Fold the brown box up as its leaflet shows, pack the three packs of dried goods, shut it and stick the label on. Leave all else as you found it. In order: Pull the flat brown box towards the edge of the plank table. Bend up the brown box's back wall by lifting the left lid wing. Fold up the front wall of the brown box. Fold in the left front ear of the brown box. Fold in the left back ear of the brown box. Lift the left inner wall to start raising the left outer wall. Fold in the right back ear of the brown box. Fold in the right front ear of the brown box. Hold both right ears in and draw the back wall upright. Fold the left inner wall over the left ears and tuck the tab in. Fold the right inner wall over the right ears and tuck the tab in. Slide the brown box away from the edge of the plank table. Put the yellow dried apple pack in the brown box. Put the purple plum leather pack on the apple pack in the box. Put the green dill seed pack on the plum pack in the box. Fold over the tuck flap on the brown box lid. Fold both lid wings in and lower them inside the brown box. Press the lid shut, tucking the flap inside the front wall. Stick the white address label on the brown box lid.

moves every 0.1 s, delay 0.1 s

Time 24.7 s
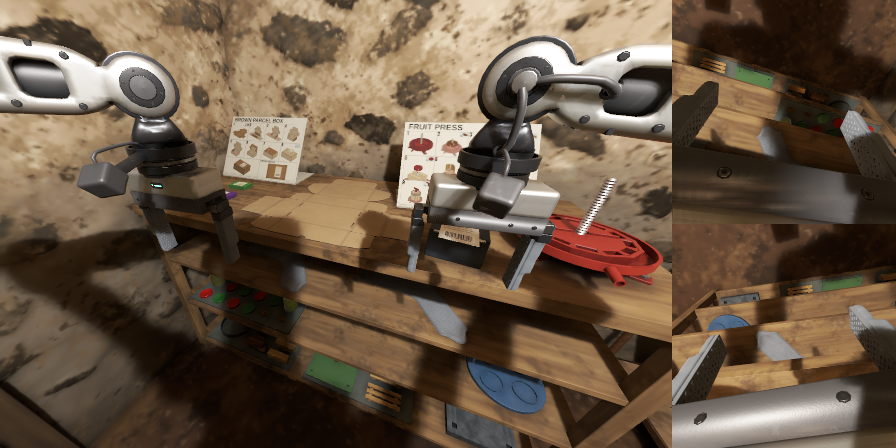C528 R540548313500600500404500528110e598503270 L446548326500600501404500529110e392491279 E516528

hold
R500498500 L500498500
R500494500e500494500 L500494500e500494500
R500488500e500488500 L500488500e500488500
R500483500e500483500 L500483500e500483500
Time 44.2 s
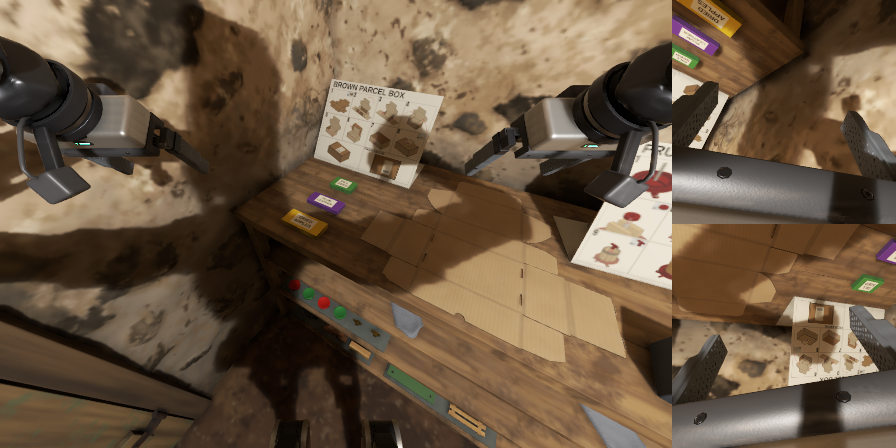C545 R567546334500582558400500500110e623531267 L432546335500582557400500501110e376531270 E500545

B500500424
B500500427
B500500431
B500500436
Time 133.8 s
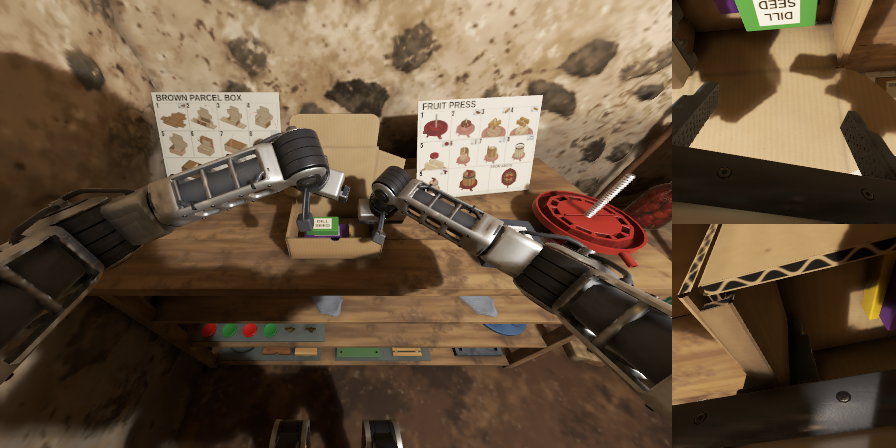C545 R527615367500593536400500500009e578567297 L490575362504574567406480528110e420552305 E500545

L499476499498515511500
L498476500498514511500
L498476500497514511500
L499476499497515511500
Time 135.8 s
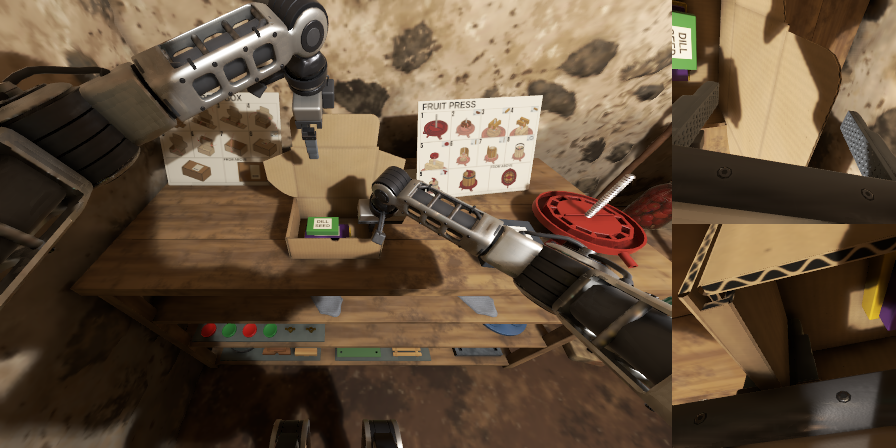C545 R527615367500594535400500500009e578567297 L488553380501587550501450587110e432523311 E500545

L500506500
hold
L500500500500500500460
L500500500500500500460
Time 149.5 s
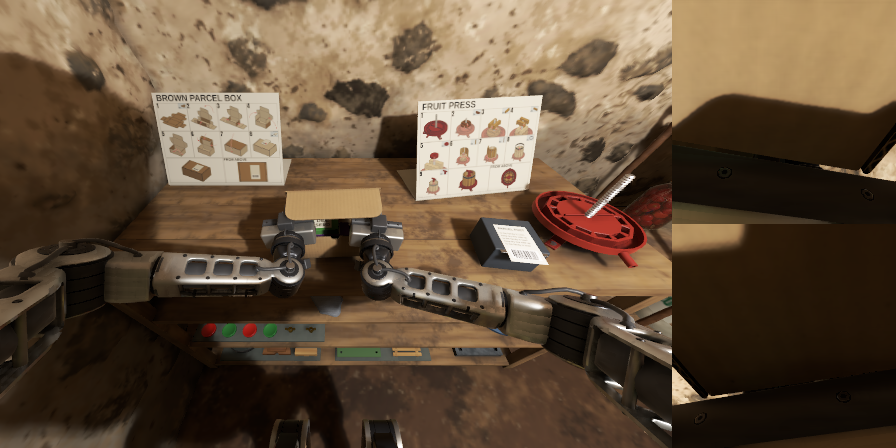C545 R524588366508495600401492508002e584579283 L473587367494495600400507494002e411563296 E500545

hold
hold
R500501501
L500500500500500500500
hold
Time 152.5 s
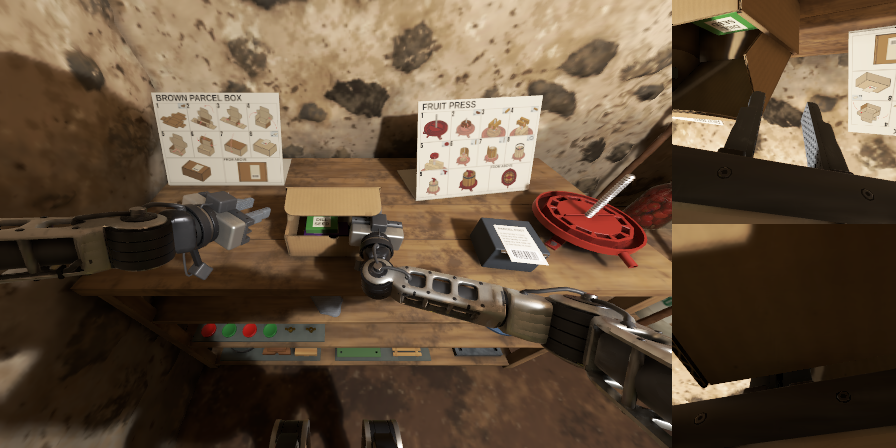C545 R524589366509497600401493509002e584579283 L460575347539547580417480552034e377529272 E500545

L507481504490512508500
L506481504490513508539e509468506
L508483504490513508500e512471509
L511488503490512508500e515477514
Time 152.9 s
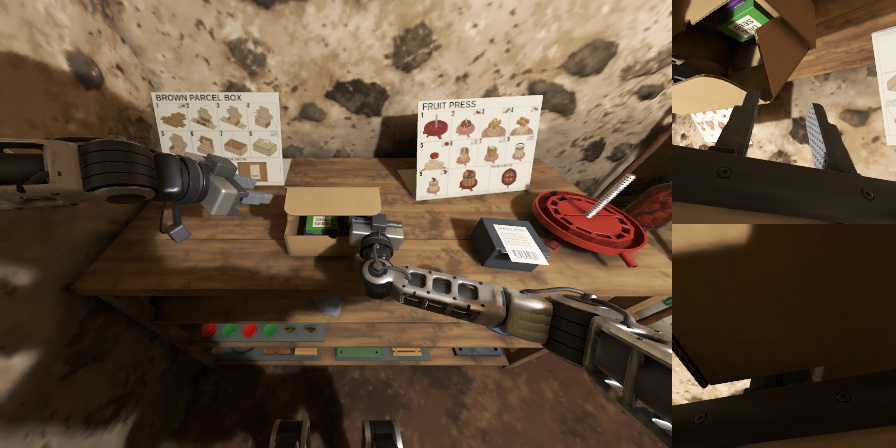C545 R524589366509498600401493509002e584579283 L462566349546563563431480570058e379514274 E500545

L515492503489513509500e517482518
L517496502489513509500e520486521
L520500501490513508500e522490523
L521502501490513508500e524494525
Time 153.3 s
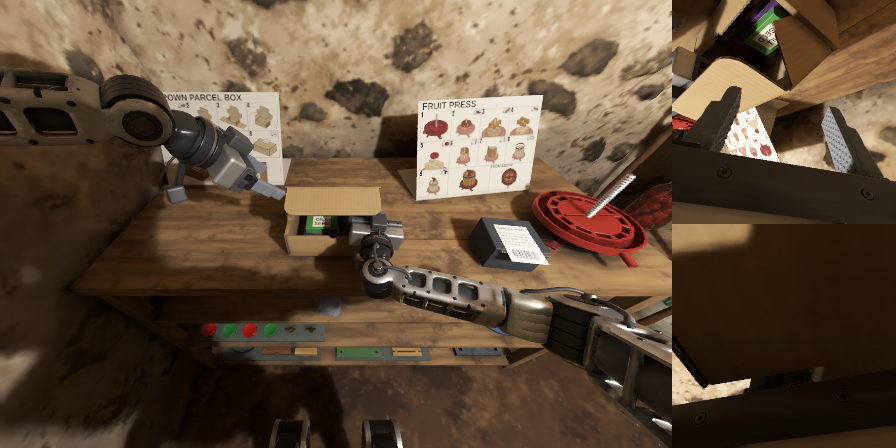C545 R524589366509498600401493509002e584579283 L469563350546577543448484584073e387506281 E500545

L522504502490513508500e527496526
L522504502490513508500
L522503502490512508500
L521503502490512508500
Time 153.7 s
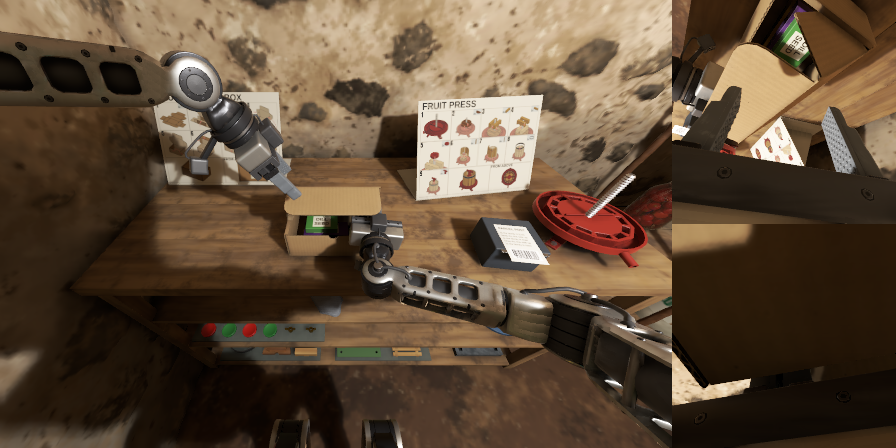C545 R524589366509498600401493509002e584579283 L478564351542588522468492594073e399504292 E500545

L521503502490513508500
L521503502490513508500
L521503502490512508500
L520503503491512509500
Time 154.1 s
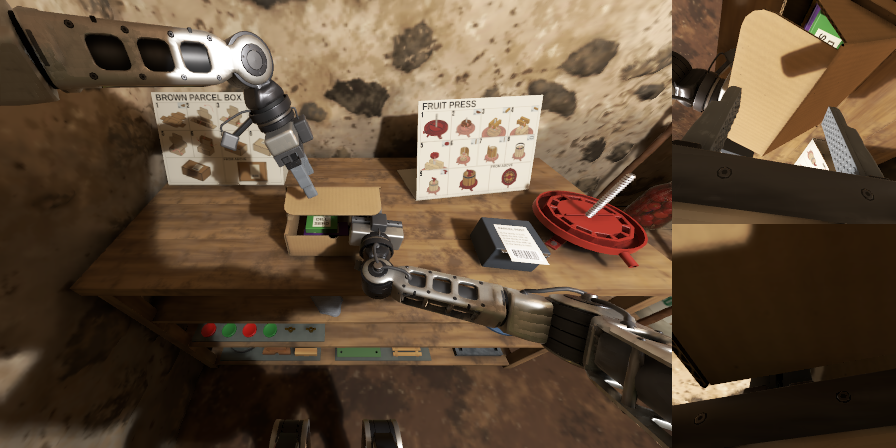C545 R524589366509498600401493509002e584579283 L488566352532595499487505599073e415505303 E500545

L521506503492511507500e545505514
L522510502493508506500
L520514501496505504500
L518517500
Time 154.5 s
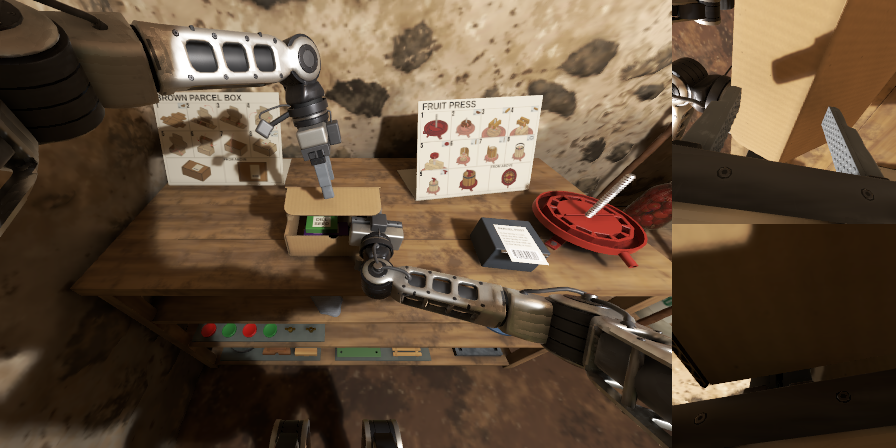C545 R524589366509498600401493509002e584579283 L498569353521596484500516599073e435509309 E500545

L512514500
hold
L501501500
hold
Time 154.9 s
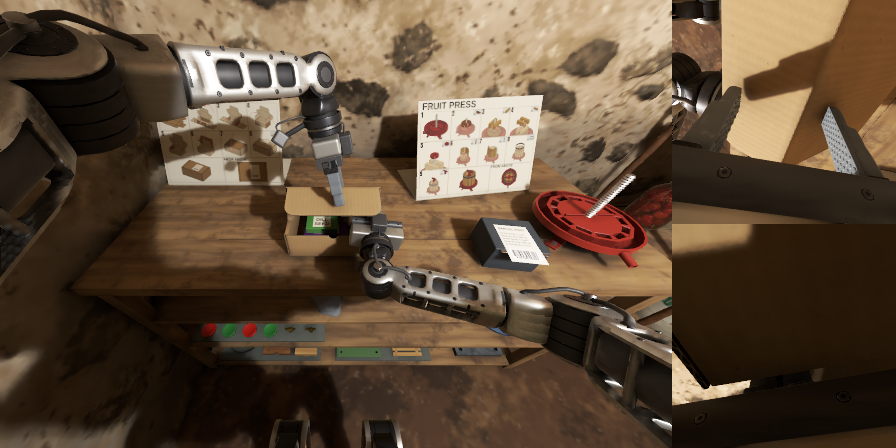C545 R524589366509498600401493509002e584579283 L502574353520597484501516599073e440512310 E500545

R500499500501500500532
hold
hold
hold
hold
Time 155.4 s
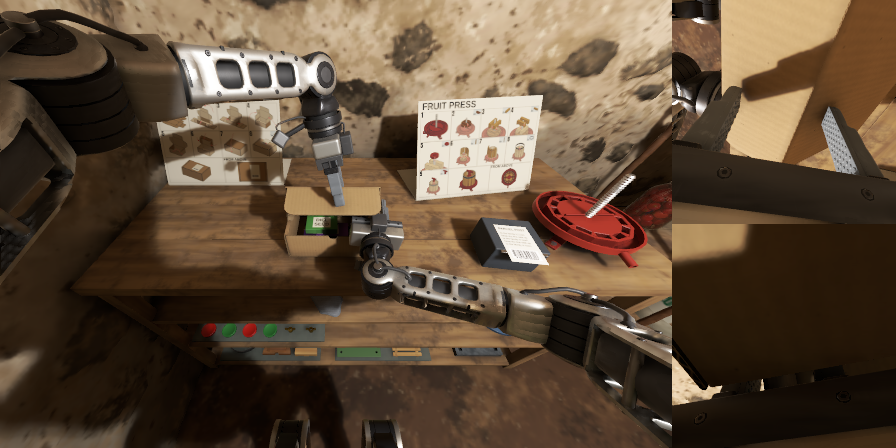C545 R524589366509497600401493509034e584579283 L502574353520597484501516599073e440512310 E500545

R499501488
R497502469
R496502456e506509485
R497501454500500500466e506508485
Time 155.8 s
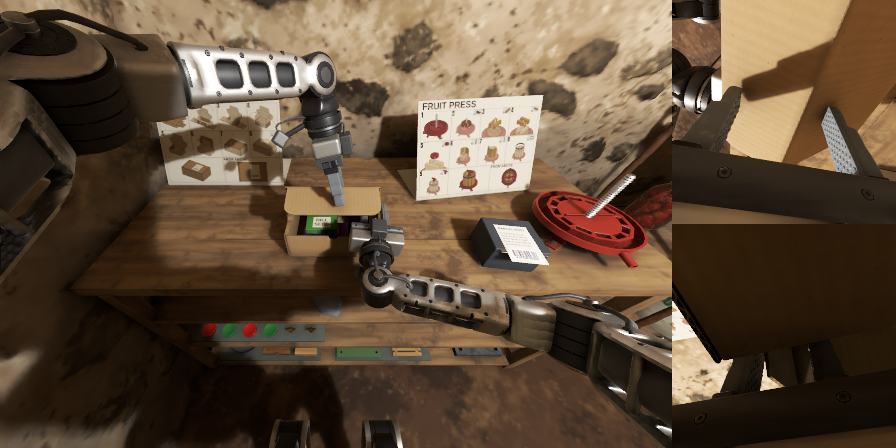C545 R523589360509497600401493509034e585581281 L502574353520597484501516599073e440512310 E500545

R502501469499496499500e515500488
R510501490497490497500
R516501503495485497500
R517501506495483497500
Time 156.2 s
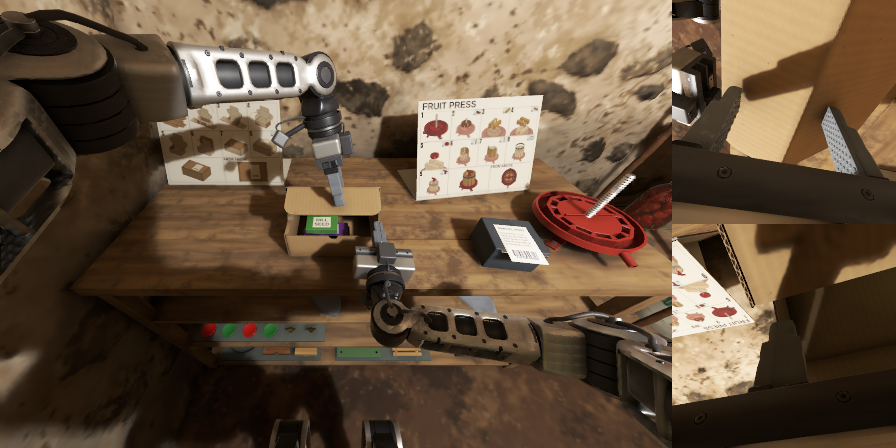C545 R524589346501499600400495501000e593580275 L502574353521597484501516599073e440512310 E500545

R516501506495483496500
R513502507495484496500
R508501509495484497500
R503501512494484497500
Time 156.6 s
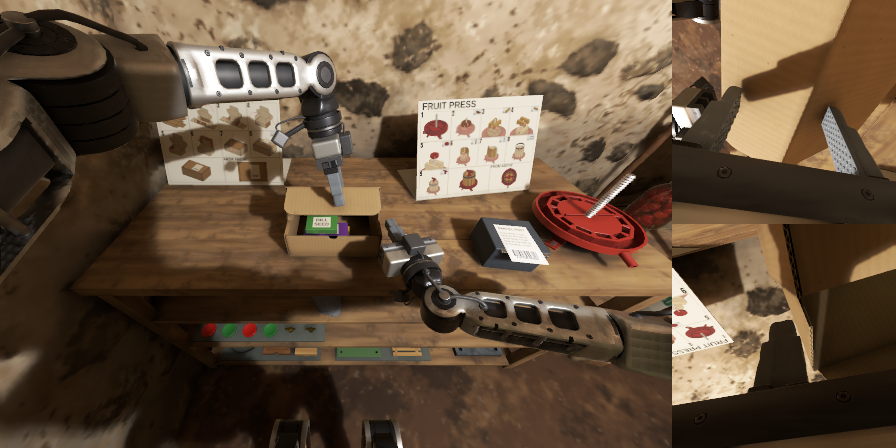C545 R531590349476507597403499476000e609567271 L502574353520597484501516599073e440512310 E500545

R498502515494484496500
R495502517495484496500e506481507
R494501517495483497500e503483509
R495501517495483497500
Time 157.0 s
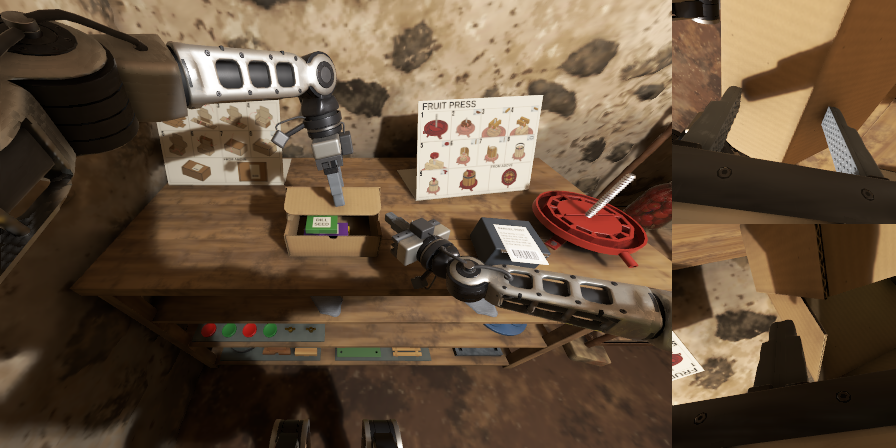C545 R531591355454517587412501453000e614558272 L502574353520597484501516599073e440512310 E500545

R496502516495484496500
R495502516494484496500
R495504514495485497500
R495508511496488498500
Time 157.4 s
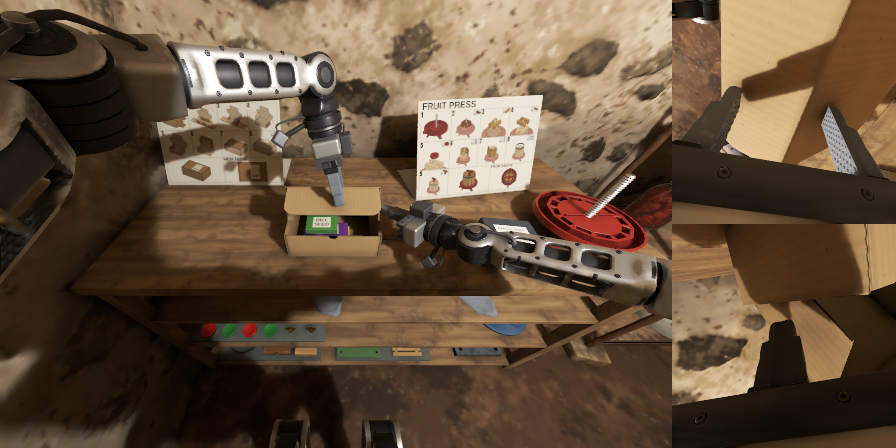C545 R529591363435527571426501433000e613553276 L502574353520597484501516599073e440512310 E500545

R496514507497493498500
R496516504499497499500
R498513501
R500512499
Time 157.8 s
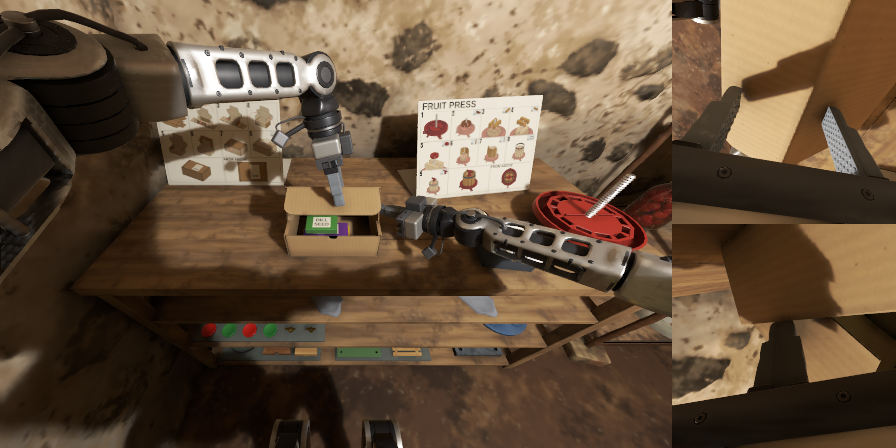C545 R527595367428530562435500424000e609558279 L502574353520597484501516599074e440512311 E500545

hold
hold
L500502504497500500496
L499503507497499500500
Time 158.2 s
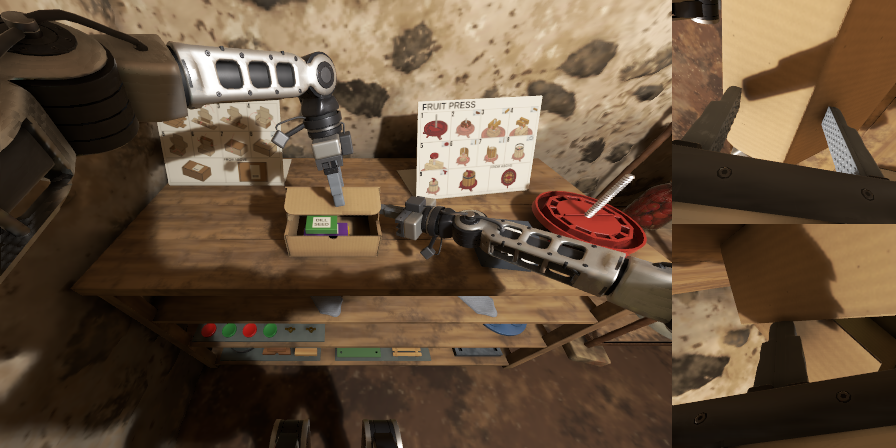C545 R527595367427529563435500424000e609559278 L502574353520597484501516599073e440512311 E500545

L499507506504499500500
L499511504512499500496
L499512503516500501500
L500511503517500501491e485484494
